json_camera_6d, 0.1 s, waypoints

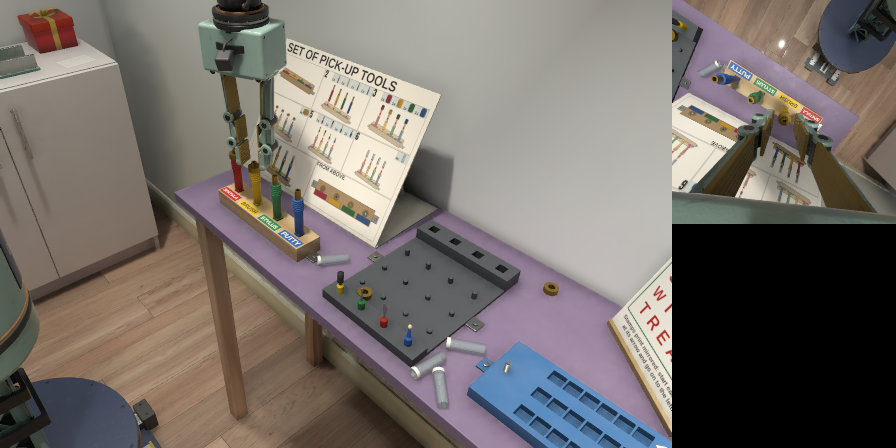R -154 -133 1011, -1 80 59, -91 -25 32, 36. Camera 637, 1 -80 -59
{"arm": {"position": [-0.154, -0.133, 1.011], "rotation": [-0.405, 0.541, -0.737, -0.914, -0.248, 0.321], "gripper": 0.036}}

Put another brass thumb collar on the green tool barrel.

{"arm": {"position": [-0.108, -0.153, 0.969], "rotation": [-0.206, 0.575, -0.792, -0.979, -0.118, 0.168], "gripper": 0.039}}
